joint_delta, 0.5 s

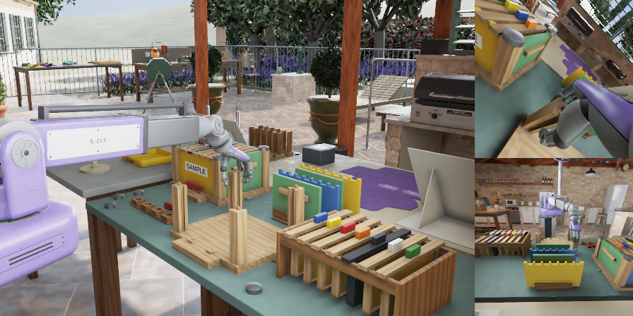R joints 2 84 195 -12 -49 20, 832 -37 921, -1 -1 -100, 96 -28 0, 53, tips 16 13 122, 21 81 123, 4 80 124, -12 81 120, -28 82 106. Torso joints 691. Base. Camera -456 -867 1398, 82 52 -25, 54 -84 0

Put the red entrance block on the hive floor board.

R500515498503485496493t499505500i500501500m500496499r500496500l500497501
